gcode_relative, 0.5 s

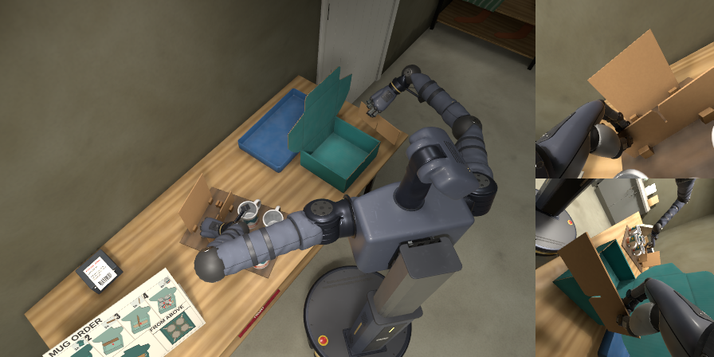R 649 -154 211, 37 29 -88, -63 78 -1, 0, tips 15 39 124, 24 54 125, 6 50 125, -10 43 56, -22 42 51. L 294 593 86, 18 21 -96, -52 -81 -28, 0, tips 15 -39 124, 24 -52 126, 7 -53 125, -10 -41 63, -21 -39 57. Base. Camera -395 408 1451, 54 -5 -84, -17 -98 -6

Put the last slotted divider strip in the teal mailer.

T1 G91 G1 X0.0 Y0.0 Z0.0 A0.0 B0.0 C0.0 S0.2
T2 G91 G1 X15.8 Y-12.9 Z63.2 A-1.0 B4.6 C0.0 S0.0
T2 M100 (index) -1.1 1.9 -1.2
T2 M100 (middle) -0.2 1.1 -1.0
T2 M100 (ring) 0.2 -0.8 -4.2
T2 M100 (little) -0.2 -0.3 -3.7
